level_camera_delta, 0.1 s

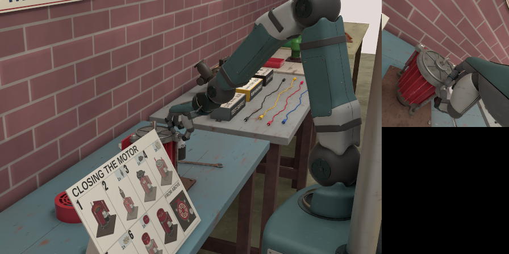R -29 535 1386, -15 98 16, -66 -22 72, 6, tips 18 32 106, 18 61 107, 6 44 70. Base. Camera 720, 1 34 94, 100 -2 0

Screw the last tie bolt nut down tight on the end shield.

R500500500500500500501t493500501i507500500m500500500 B500500500
